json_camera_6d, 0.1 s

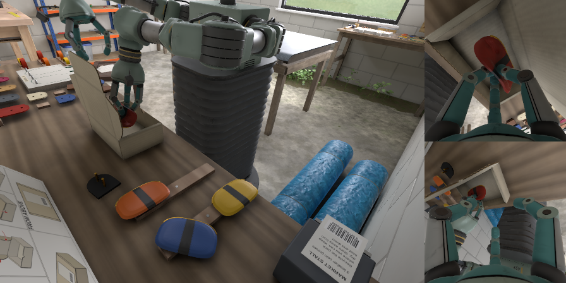R -380 -276 695, 19 92 33, 18 -37 91, 73, tips 0 -44 147, 39 22 147, -39 23 147. L -268 -98 693, -23 88 42, -64 19 -74, 2, tips 0 12 148, 4 -5 147, -7 -5 148. Base. Camera 1242, 6 -80 -59
{"right": {"position": [-0.380, -0.276, 0.695], "rotation": [-0.965, 0.120, 0.233, 0.175, -0.367, 0.914], "gripper": 0.073, "thumb": [0.000, -0.044, 0.147], "index": [0.039, 0.022, 0.147], "middle": [-0.039, 0.023, 0.147]}, "left": {"position": [-0.268, -0.098, 0.693], "rotation": [0.734, 0.442, -0.516, -0.640, 0.192, -0.744], "gripper": 0.002, "thumb": [0.000, 0.012, 0.148], "index": [0.004, -0.005, 0.147], "middle": [-0.007, -0.005, 0.148]}, "base": [0.000, 0.000, 0.000]}

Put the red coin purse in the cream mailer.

{"right": {"position": [-0.380, -0.275, 0.695], "rotation": [-0.965, 0.120, 0.233, 0.175, -0.367, 0.914], "gripper": 0.073, "thumb": [0.000, -0.044, 0.146], "index": [0.038, 0.023, 0.146], "middle": [-0.039, 0.022, 0.147]}, "left": {"position": [-0.280, -0.065, 0.719], "rotation": [0.710, 0.451, -0.541, -0.664, 0.171, -0.728], "gripper": 0.000, "thumb": [0.000, -0.001, 0.142], "index": [-0.008, 0.004, 0.139], "middle": [0.006, 0.004, 0.139]}, "base": [0.000, 0.000, 0.000]}
